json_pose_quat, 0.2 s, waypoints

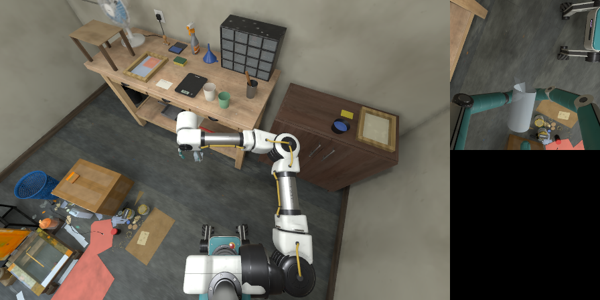R 522 135 966, 0 1 -100, -87 50 0, 48, tips 0 -7 200, 6 4 200, -66 39 200. Base. Head 0 62. Camera 145 -14 1767, 46 1 -89, 0 -100 -1
{"arm": {"position": [0.522, 0.135, 0.966], "rotation": [0.002, -0.502, 0.865, 0.004], "gripper": 0.048, "thumb": [0.000, -0.007, 0.200], "index": [0.006, 0.004, 0.200], "middle": [-0.066, 0.039, 0.200]}, "base": [0.000, 0.000, 0.000], "head": [0.002, 1.084]}

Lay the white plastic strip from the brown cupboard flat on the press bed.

{"arm": {"position": [0.520, 0.143, 0.966], "rotation": [0.002, -0.502, 0.865, 0.000], "gripper": 0.047, "thumb": [0.000, -0.006, 0.200], "index": [0.006, 0.003, 0.199], "middle": [-0.067, 0.038, 0.200]}, "base": [-0.052, 0.069, 0.103], "head": [0.004, 1.083]}
